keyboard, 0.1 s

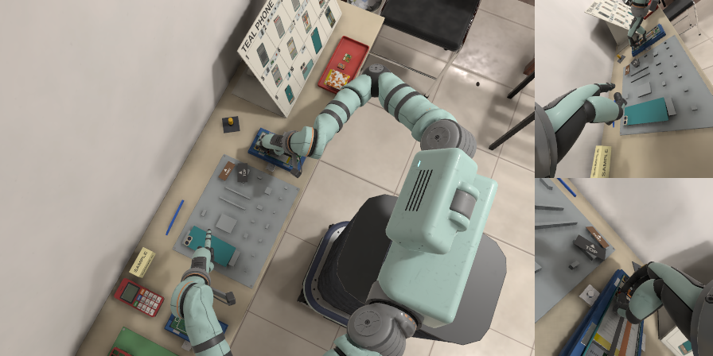R 1 1245 464, -10 99 4, -90 -11 43, 0, tips 15 32 89, 16 49 91, 5 37 62. L -153 1141 126, 0 100 0, 8 0 -100, 0, tips 26 -68 76, 22 -117 86, 5 -34 53. Base. Camera 1257, 0 96 29, 100 0 0

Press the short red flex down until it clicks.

R> r4 thumb 0 6 -3 index 1 -5 -4 middle 0 0 -1
